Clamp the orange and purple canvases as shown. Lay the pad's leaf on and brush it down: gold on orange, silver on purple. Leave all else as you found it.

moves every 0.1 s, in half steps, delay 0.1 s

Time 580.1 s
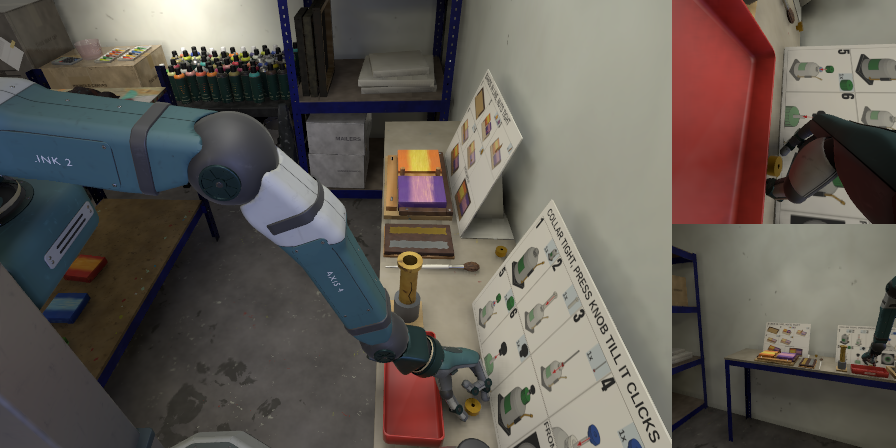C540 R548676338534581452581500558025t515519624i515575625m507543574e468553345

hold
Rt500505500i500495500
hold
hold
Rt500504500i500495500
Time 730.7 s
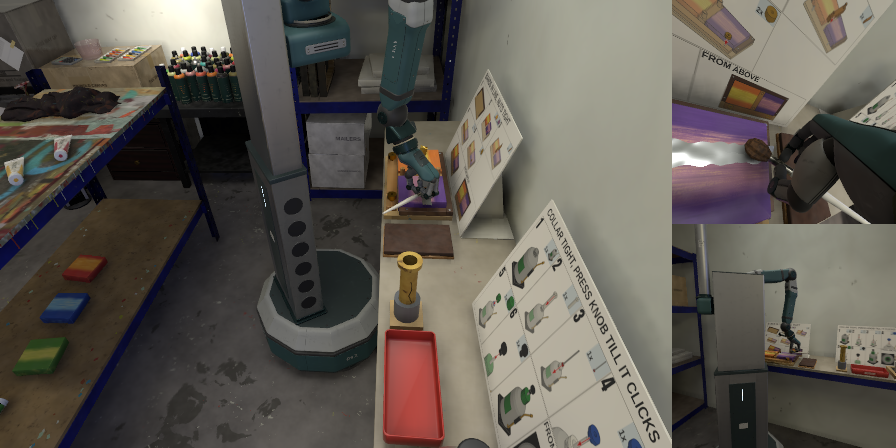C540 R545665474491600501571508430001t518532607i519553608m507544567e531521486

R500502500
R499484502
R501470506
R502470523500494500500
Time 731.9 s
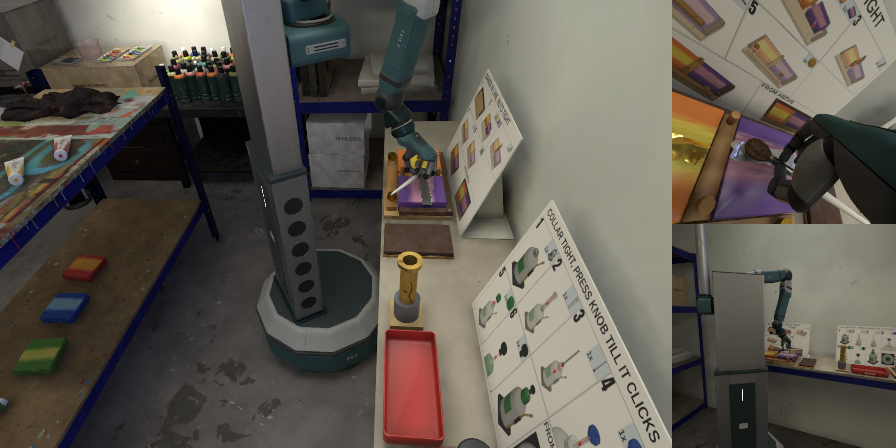C540 R546662493491600499582507443001t518532607i519553608m507544567e539520495

R502526504
R502516501
R500506500500500500500
hold
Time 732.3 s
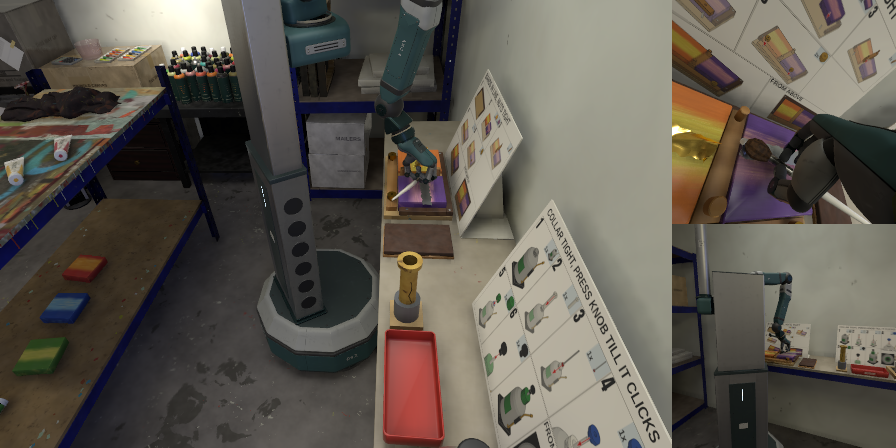C540 R547666494491600499582507443001t518532607i519553608m507544567e541525495

hold
R504500508500498500500
R506500515500496500500
R507502519500494500500
R506502515500494500500
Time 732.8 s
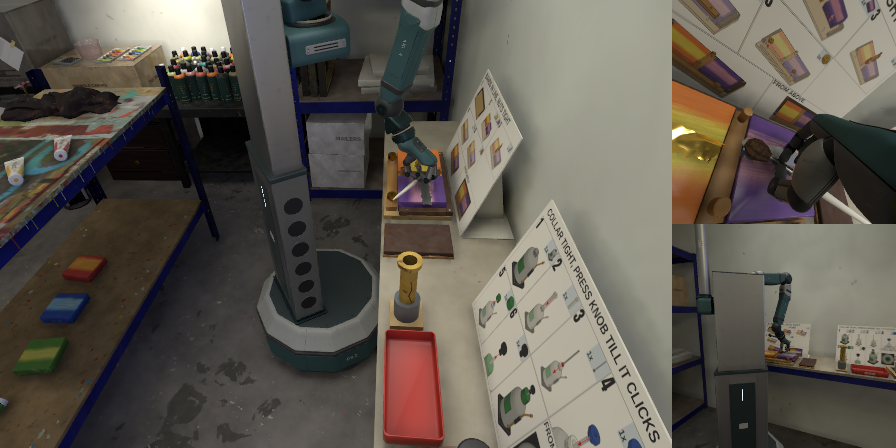C540 R547666495491600499583507445001t518532607i519553608m507544567e542525496

R503500500500500500500
R500500482500506500500
R497500469500508500500
R497500466500508500500
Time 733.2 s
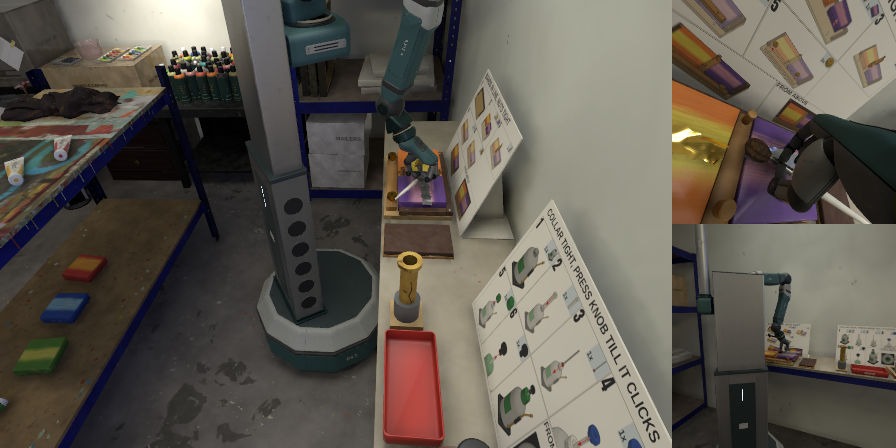C540 R548666495491600499583507445001t518532607i519553608m507544567e542526496

R495500465500508500500
R495500465500510500500
R497498463500510500500
R497498463500508500500
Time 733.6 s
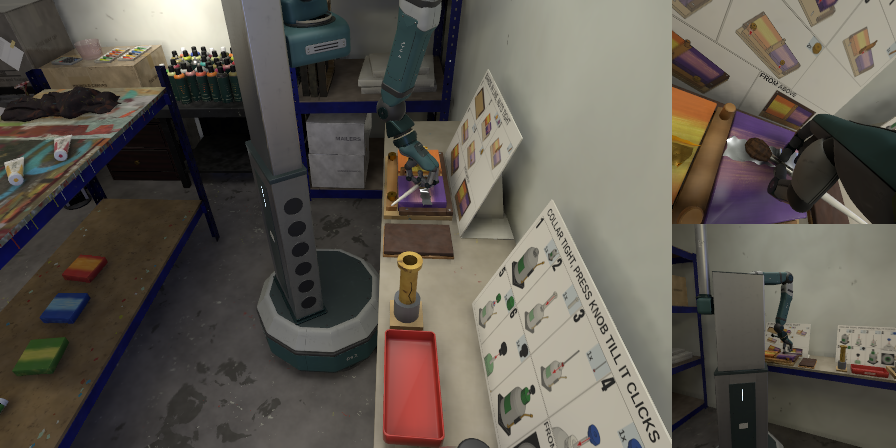C540 R547667489491600500579507440001t518532607i519553608m507544567e539525492

R497500463500508500500
R495500465500508500500
R495498465500508500500
R495498465500508500500
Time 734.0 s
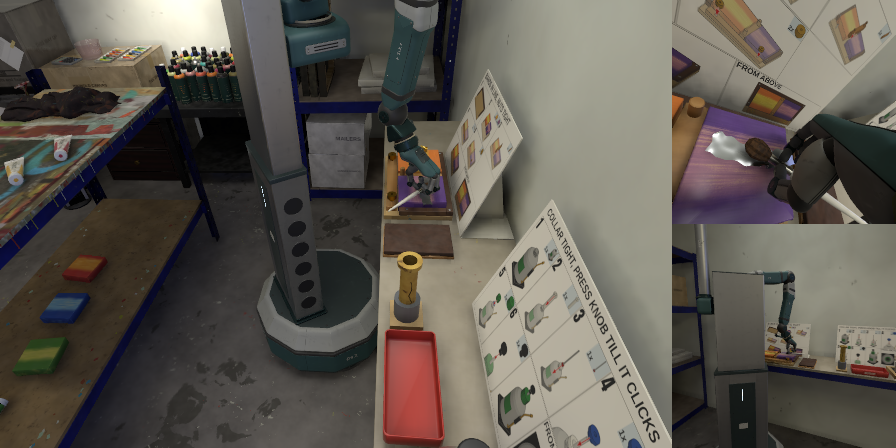C540 R547667481491600501576508435001t518532607i519553608m507544567e535524489

R495500465500508500500
R495500465497506500500
R494500466499506502500
R495500472500506500500
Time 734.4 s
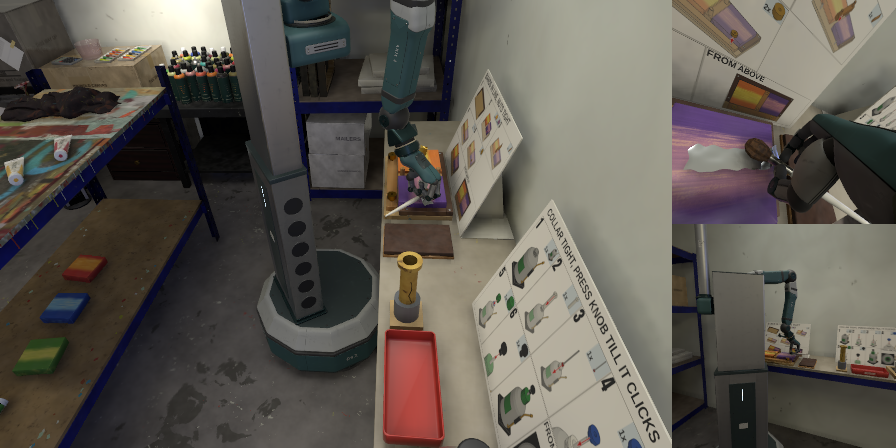C540 R546666474491600501572507431001t518532607i519553608m507544567e532524486

R492500494
R486500517500500500500
R489500532500496500500
R498500537500492500500
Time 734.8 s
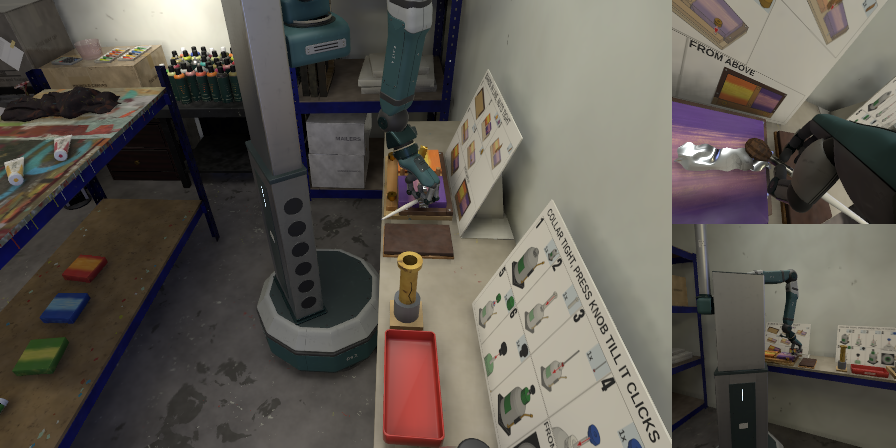C540 R544666473491600501570508429001t518532607i519553608m507544567e530524485

R502500541500490500500
R504500542500490500500
R505500544500490500500
R505500544500490500500
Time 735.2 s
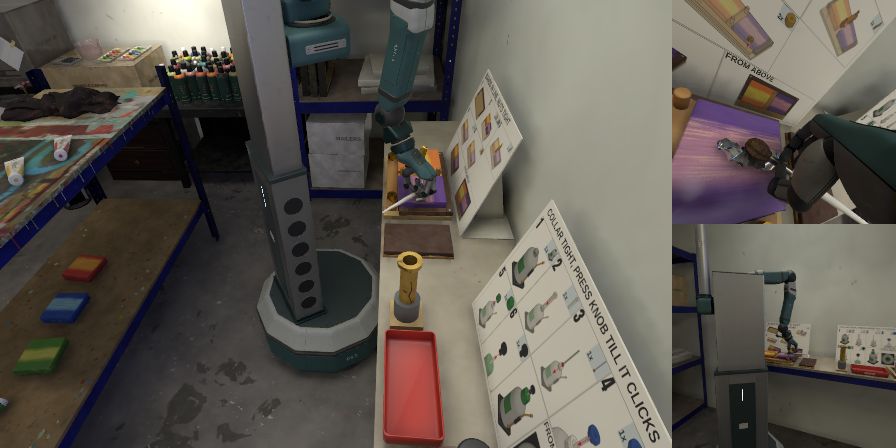C540 R544666481491600500574507434001t518532607i519553608m507544567e534524487

R505500544500490500500
R505500544500490500500
R505500544500490500500
R504500542500490500500
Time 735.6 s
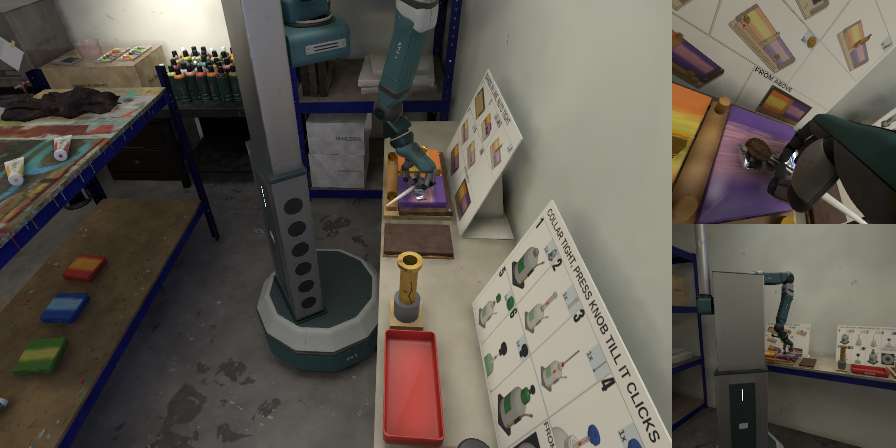C540 R545666489491600500579507439001t518532607i519553608m507544567e538525492

R506500539500490500500
R506498534500492500500
R505488522500494500500
R505476509
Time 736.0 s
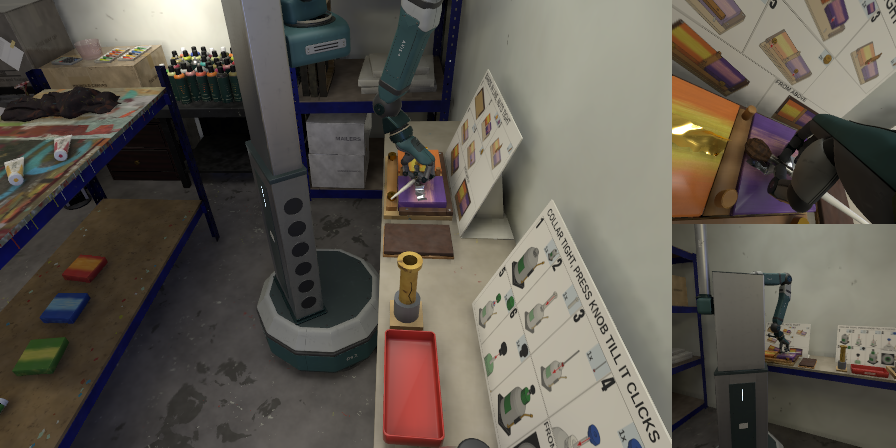C540 R546666497491600499583507445001t518532607i519553608m507544567e542526496

R507470501t500502499i501496499
R506472499
R503482500
R500492500502500501500
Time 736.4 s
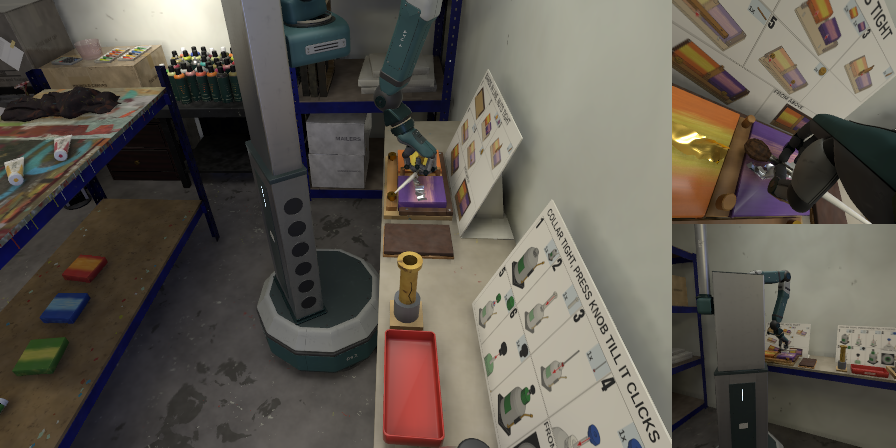C540 R547661498491600499584507446001t518533607i519553609m507544567e542521498

hold
R500500500500500500500
hold
hold
R497500485500504500500
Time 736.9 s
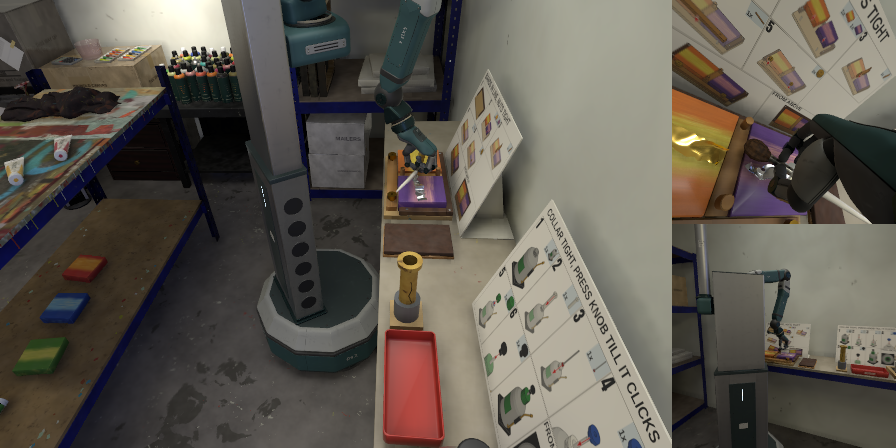C540 R547660498491600499584507446001t518533607i520553609m507544568e542519498

R494500469500510500500
R490498453500514500500
R486498442500516500500
R486498436500516500500
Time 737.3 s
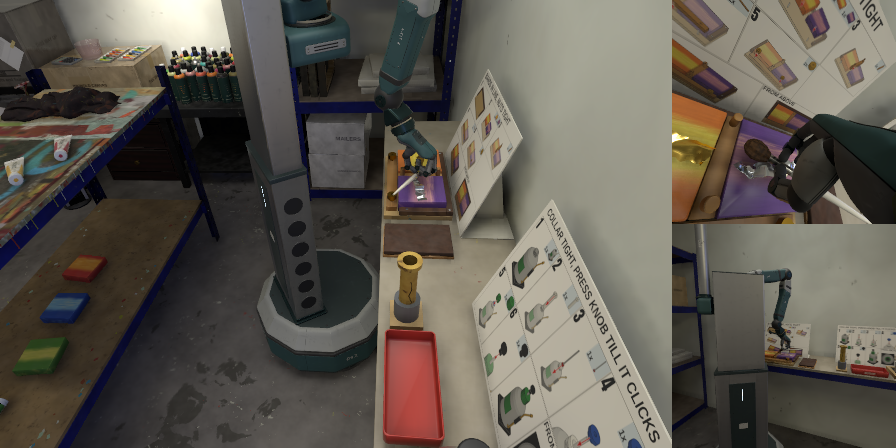C540 R546660493491600500581508441001t518533607i520553609m507544568e539519495

R484500435500516500500
R484500435500516500500
R483500439500516500500
R487498450500512500500
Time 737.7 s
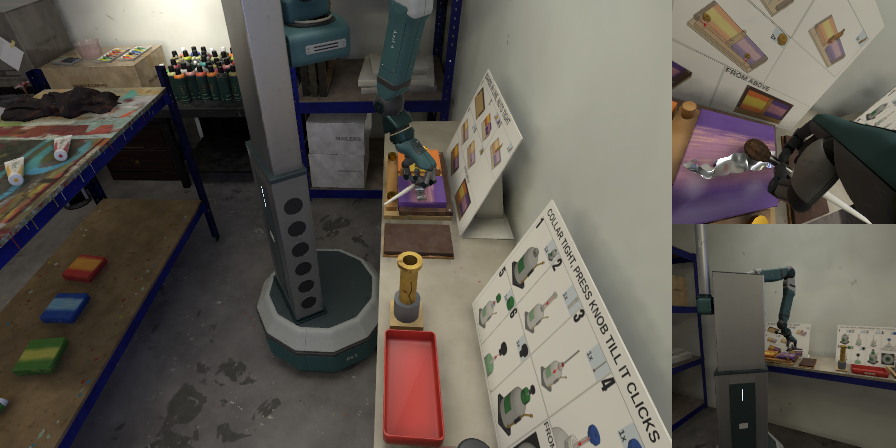C540 R543660480491600501573508432001t518533607i520553609m507544568e532518488

R489498463500508500500
R494498476
R496500492498502499500
R498500499
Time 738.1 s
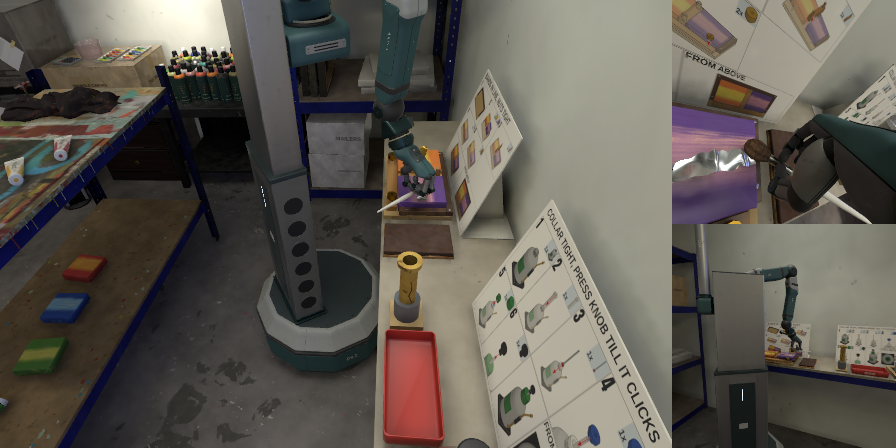C540 R541660472491600502568508428001t518533607i520553609m507544568e527517484

hold
hold
hold
R499510502
R499520502
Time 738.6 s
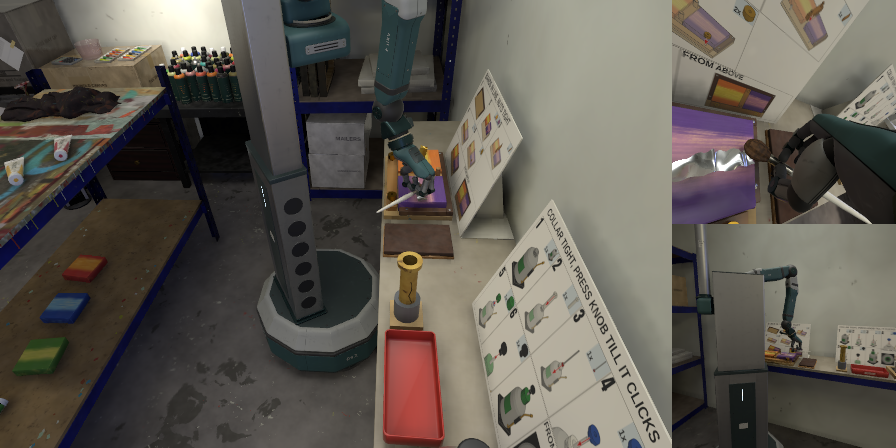C540 R541660471491600501568507427001t518533607i520553609m507544568e527517484

R499524502
R500522500
R499520502
R499518502
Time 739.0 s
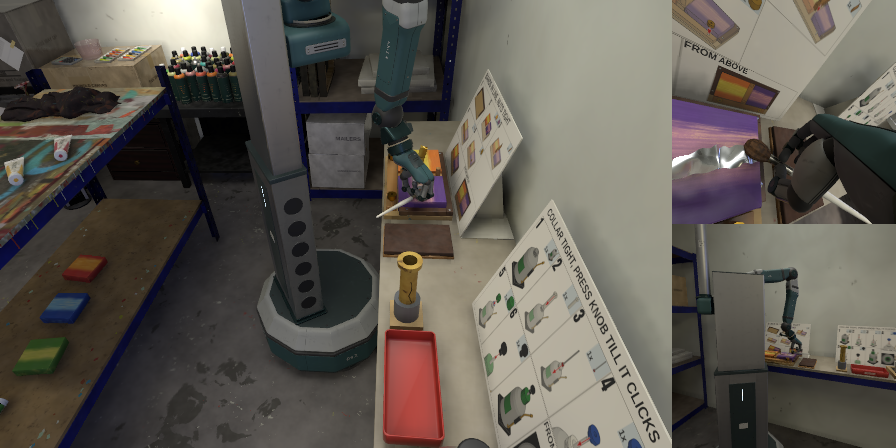C540 R541664472491600501568507427001t518533607i520553609m507544568e528522483

hold
R500502500
R500484503500498500500
R499474510t500501499i500496497
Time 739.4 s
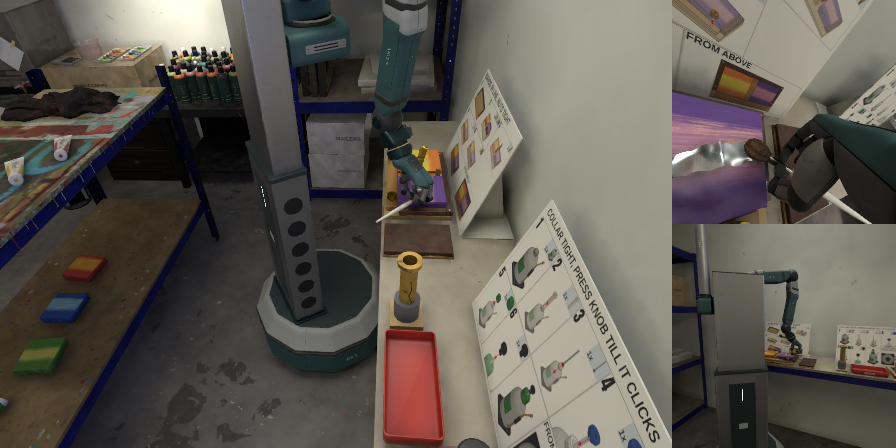C540 R541666472491600501568507427001t518533607i520553609m507544568e528524483

R502482520500496500500
R503500528500494500500
R502516523
R499522510
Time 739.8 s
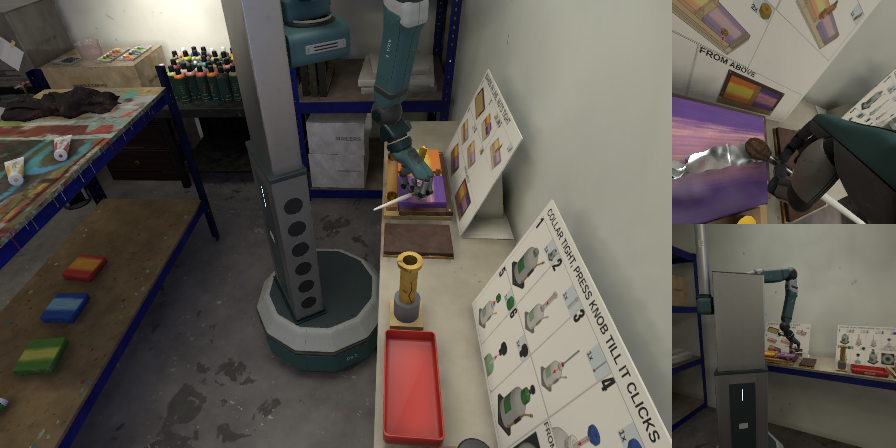C540 R541663475491600501570507429001t518533607i519553609m507544568e530521485

R500516500
R500504500
R502486504500498500500
R502474510
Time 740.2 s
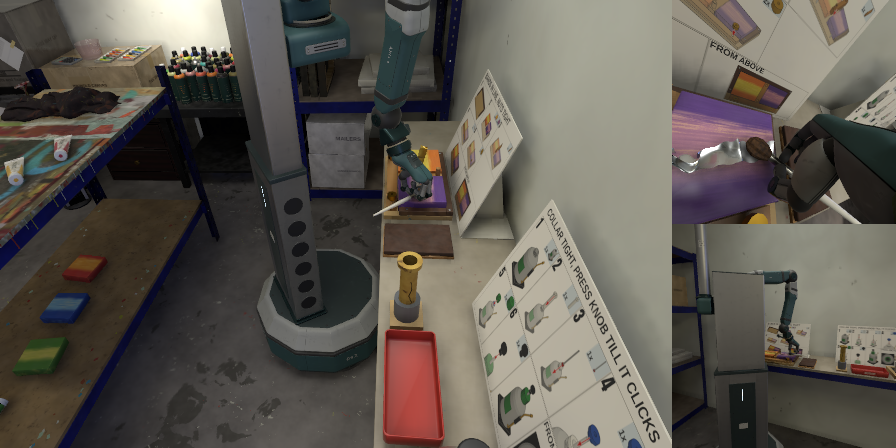C540 R541667476491600501571507430001t518533607i519553609m507544568e530524485

R503482521500496500500
R503500528500494500500
R503516521
R502522510
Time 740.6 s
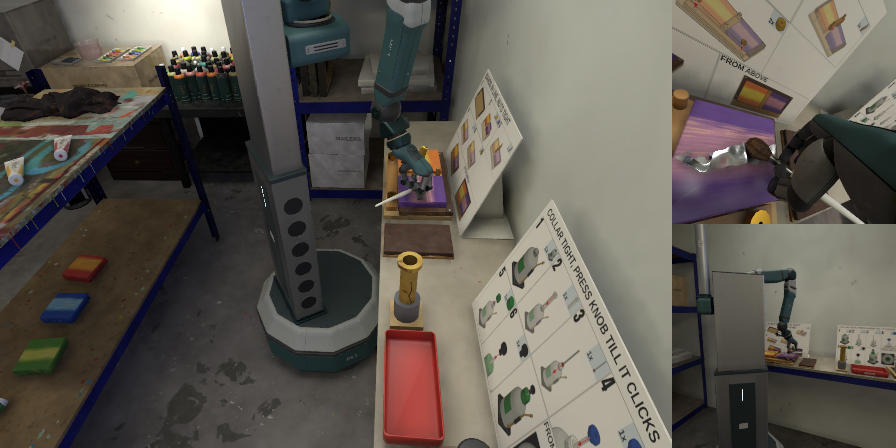C540 R542664480491600501573507432001t518533607i519553609m507544568e532522487

hold
R500502500
R500486500
R500474500
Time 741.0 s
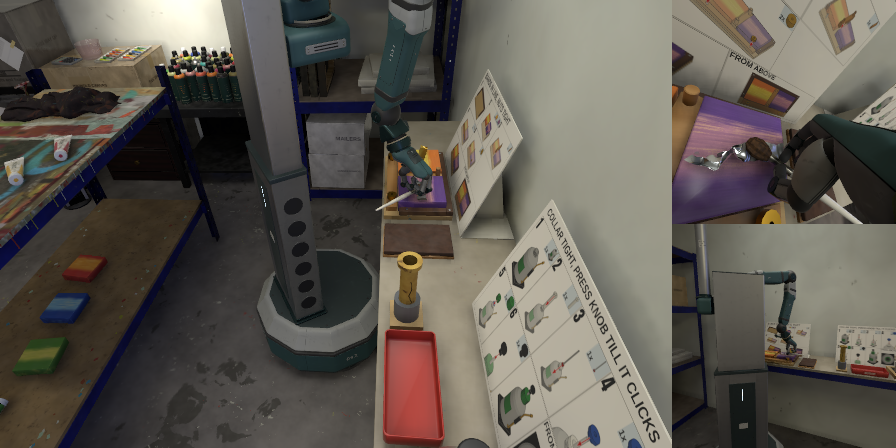C540 R542666481491600501573507432001t518533607i519553609m507544568e533525487

R500468500
R499472502
R500482500
hold
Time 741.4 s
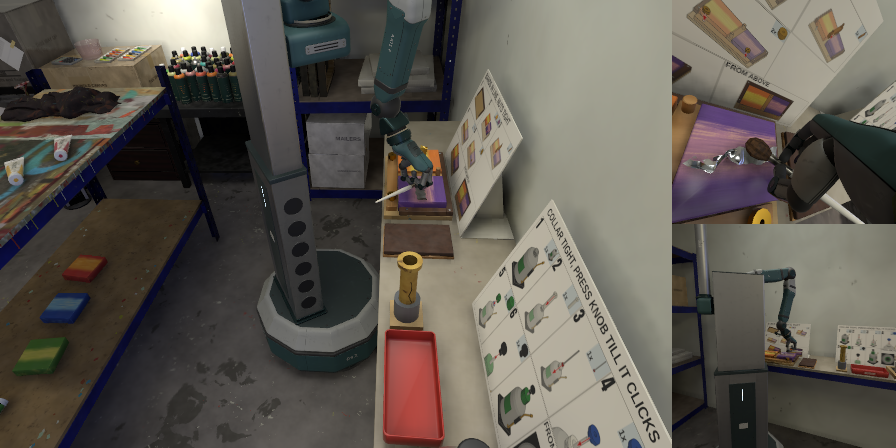C540 R542661481491600501573507432001t518533607i519553609m507544568e532519488

hold
R500500500
R500502500
R497510500
R496518499
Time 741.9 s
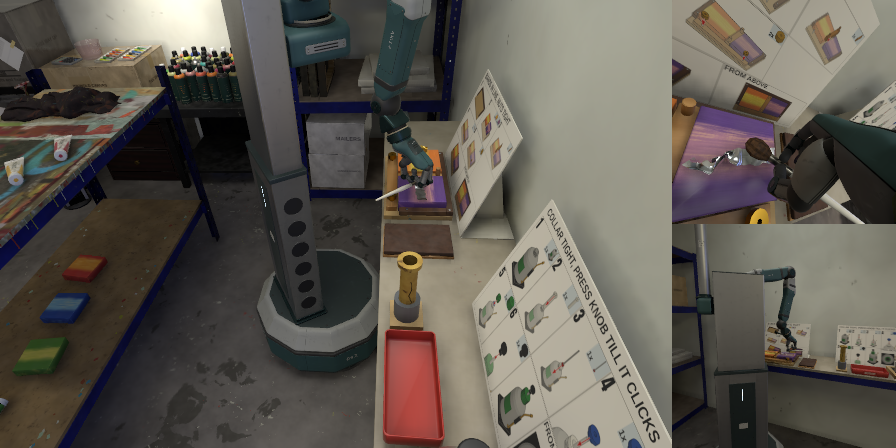C540 R542660481491600501573507432001t518533607i519553609m507544568e532518488

R496522499
R496524499
R497522500
R499518504
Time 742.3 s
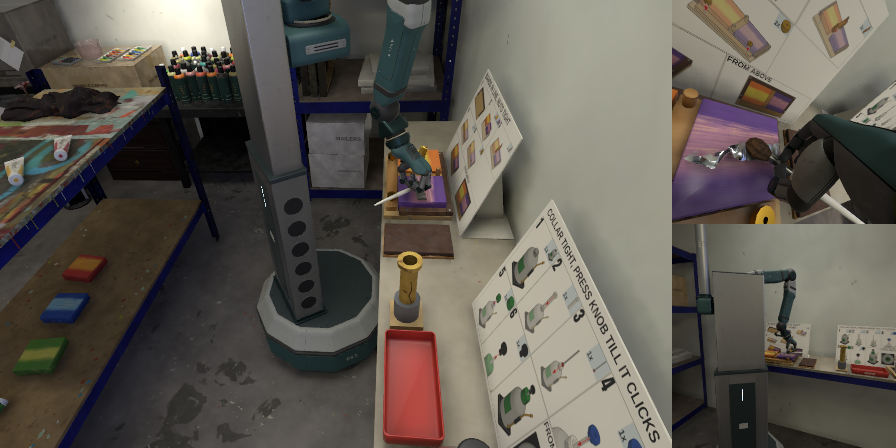C540 R541664481491600501573507432001t518533607i519553609m507544568e532523487

R501510508500498500500
R503502513
R503500518500496500500
R503500518500496500500
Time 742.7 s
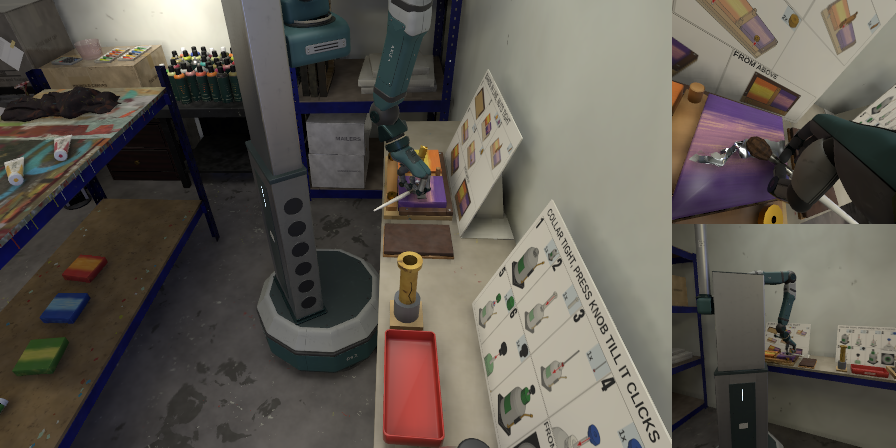C540 R541667483491600501574507433001t518533607i519553609m507544568e533525487

R503500518500496500500
R503498515500496500500
R499490510
R500480503
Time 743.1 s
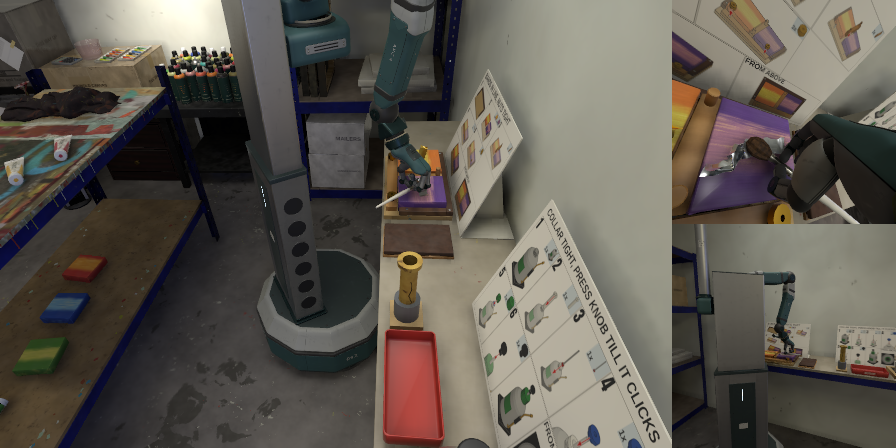C540 R542666486491600500576507435001t518533607i519553609m507544568e535526489

R501476498
R500476497
hold
hold
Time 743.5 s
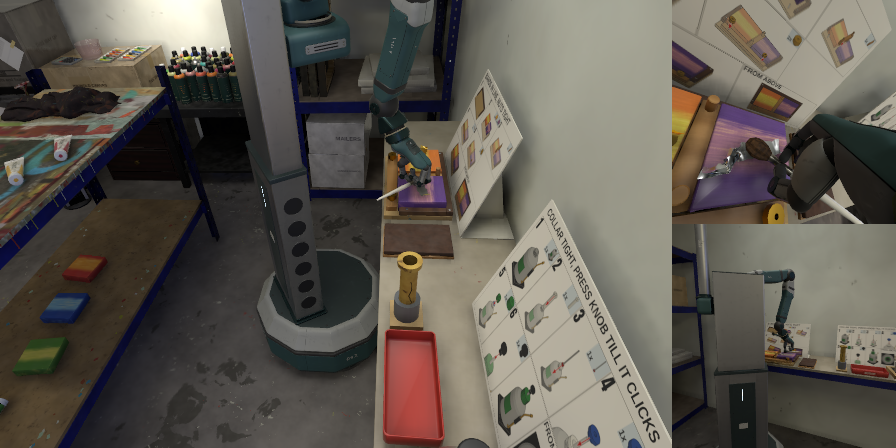C540 R542662486491600500576507435001t518533607i519553609m507544568e535521489

R500500500
hold
R501500498
R502504486500504500500
R503508471500506500500
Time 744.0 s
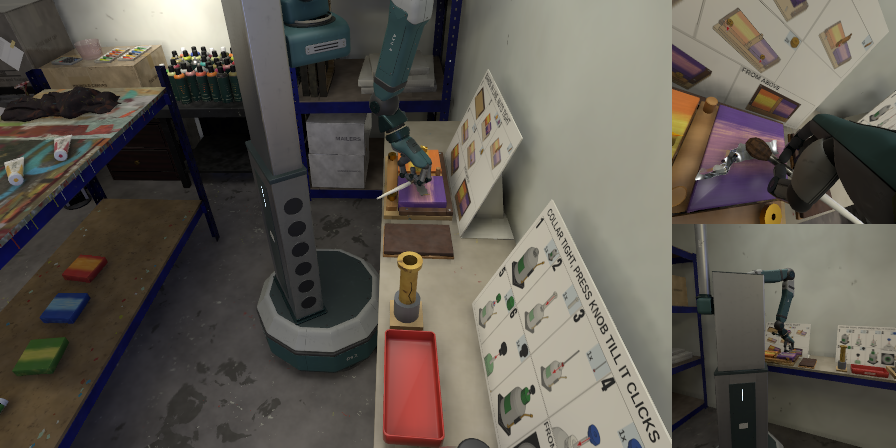C540 R542662486491600500576507435001t518533607i519553609m507544568e534520489

R505512463500506500500
R504514467500506500500
R504518477500504500500
R502520488
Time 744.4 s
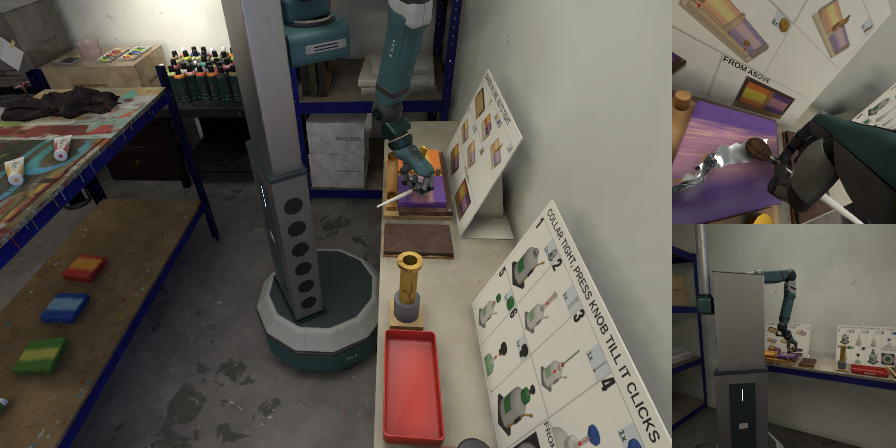C540 R543664479491600501573507432001t518533607i519553609m507544568e532522487

R496514489500502500500
R494504482500504500500
R494500479500506500500
R494500479500506500500
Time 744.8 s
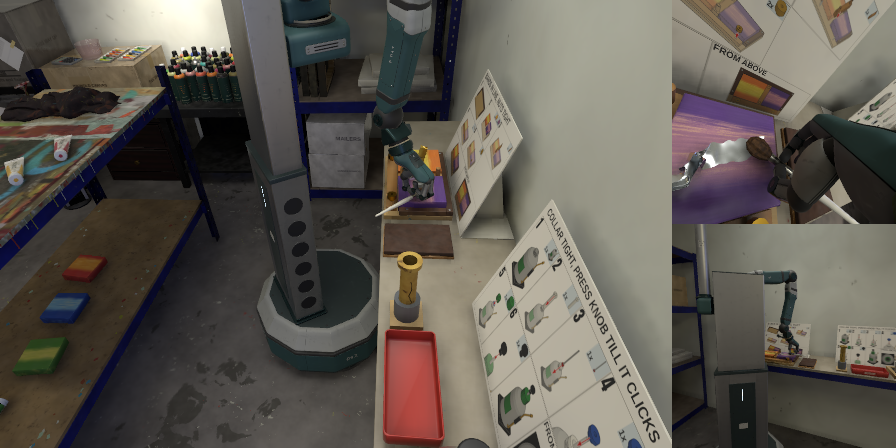C540 R542667476491600501571507430001t518533607i519553609m507544568e531524485

R494500479
R495498481500504500500
R496486486
R497476495
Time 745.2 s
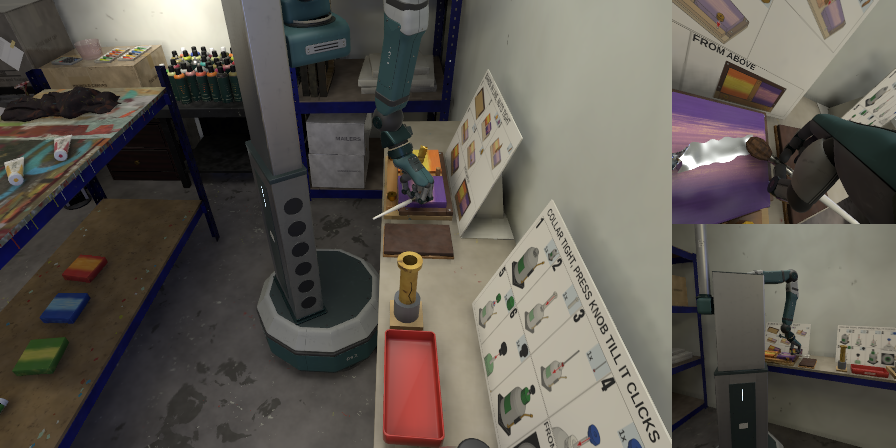C540 R541666472491600502569508428001t518533607i519553609m507544568e529524483

R498470499
R499472502500500500500
R499482502
hold
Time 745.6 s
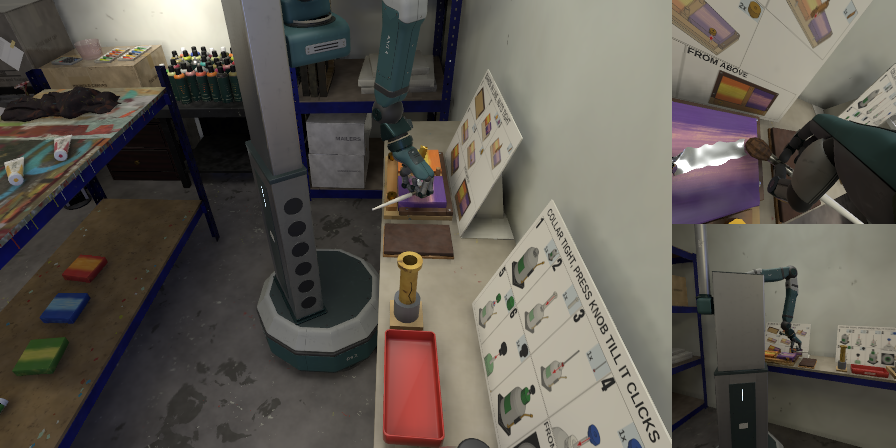C540 R541661472491600501569507428001t518533607i519553609m507544568e528519484

R500500500
hold
R502500501
R504498508497494500500
R507496516495486503500
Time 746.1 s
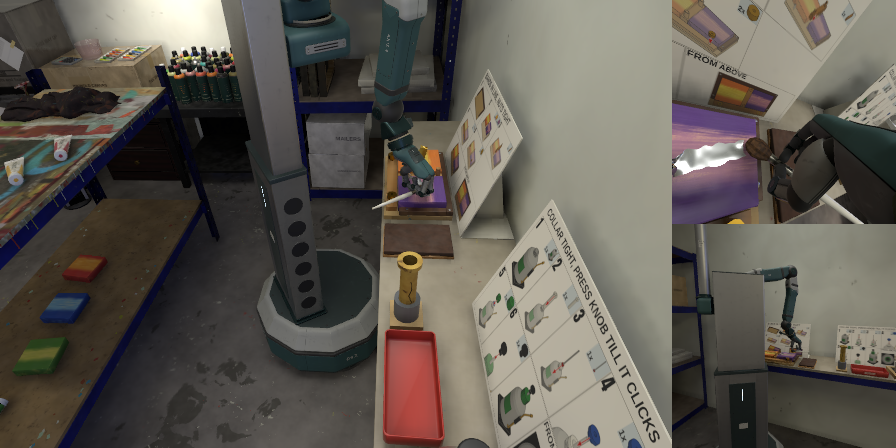C540 R541660472491600501569507428001t518533607i519553609m507544568e528518484

R511496527492478504500
R515494536491472505500
R517492542489468507500
R518492544486466507500
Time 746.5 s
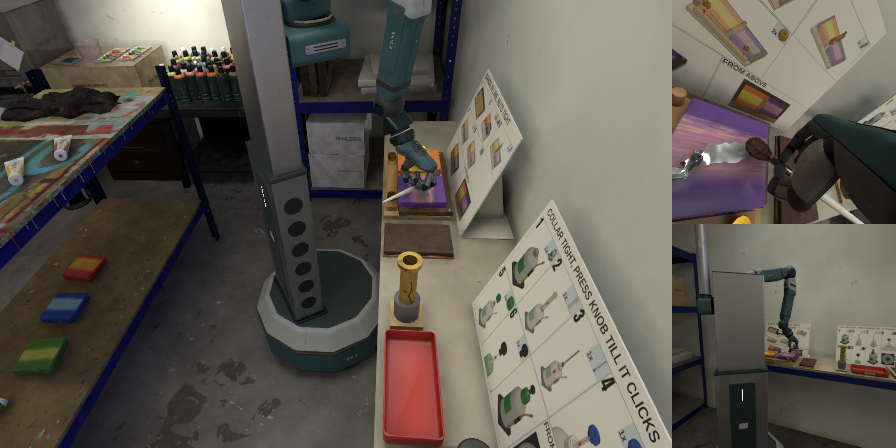C540 R543659478488599493580506440001t518533607i519553609m507544568e531518487

R520492545485464506500
R520492545486464507500
R520492545486464507500
R517492545485464506500
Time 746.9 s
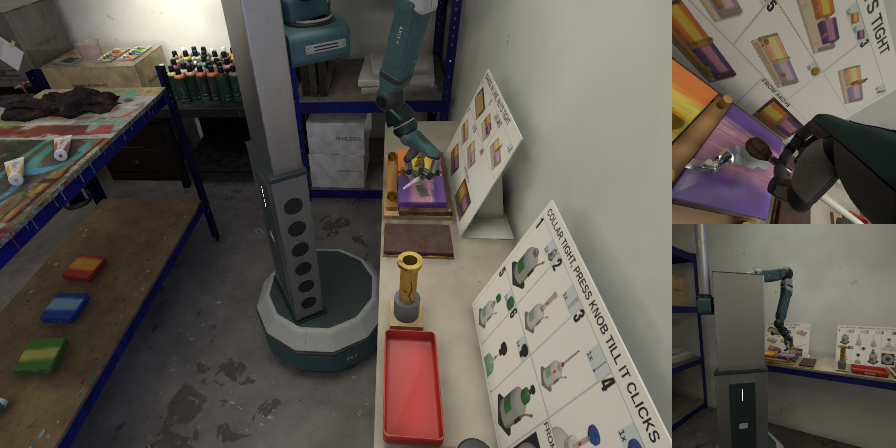C540 R547657486486597480592505462001t518533607i519553609m507544568e537517493

R517492545486464504500
R517494548486466504500
R519498555489468504500
R518502562493470502500
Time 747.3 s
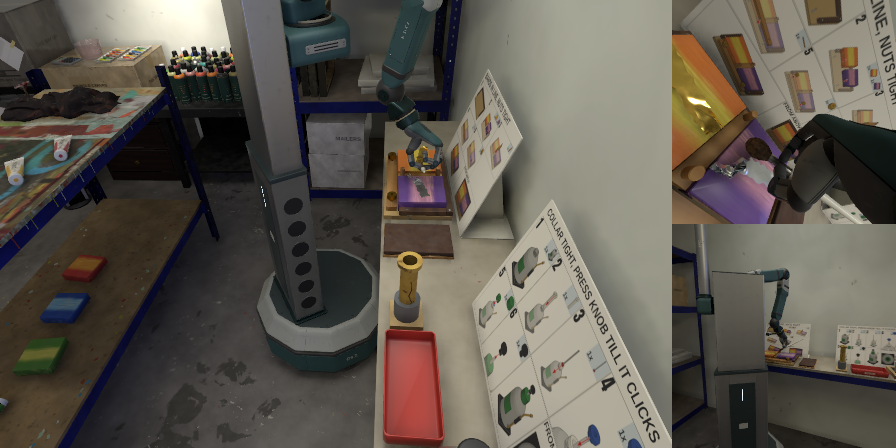C540 R550656495490594467599506485001t518533607i519553609m507544568e543517501

R518508569496472502500
R516510571498476499500
R518512572500476500500
R518512569500478500500
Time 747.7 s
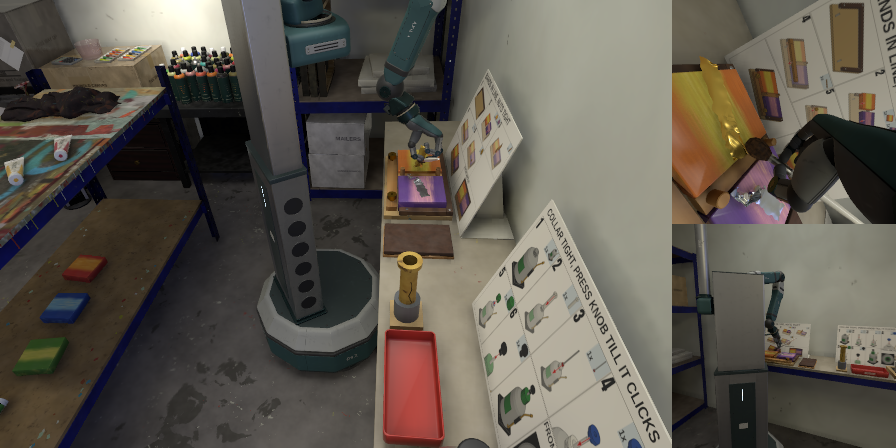C540 R554657509496593463600506504001t518533607i519553609m507544568e550520511

R516512562500480500500
R512512551501484498500
R507518532501490498500
R504522517
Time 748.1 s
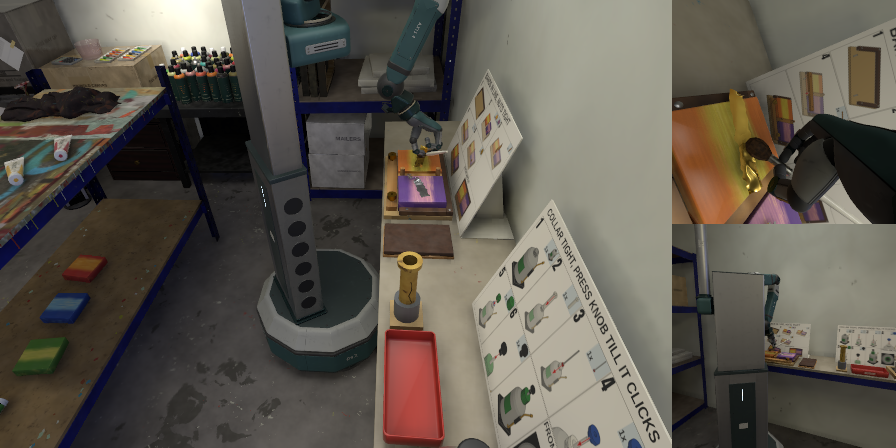C540 R557660520501593462598506518001t518533607i519553609m507544568e555524522

R502518507
R500510503
R500506500
R500504500
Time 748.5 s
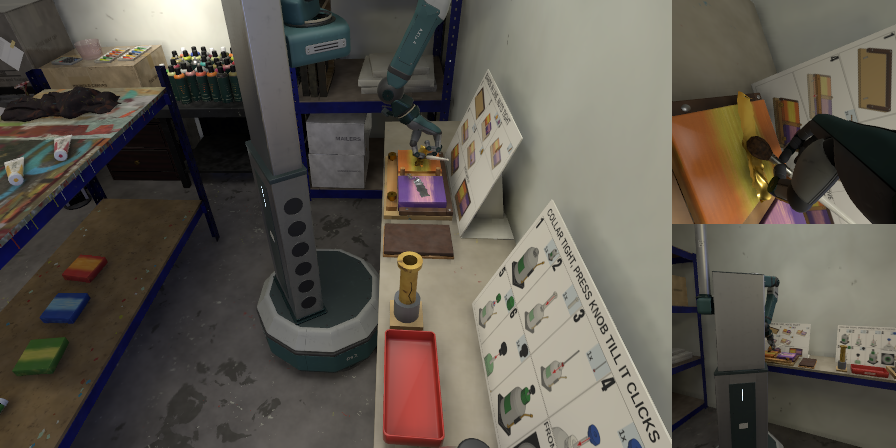C540 R557663521502593463598506518001t518533607i519553609m507544568e557528523

R500504500
R500504500
R500504500
R500500500
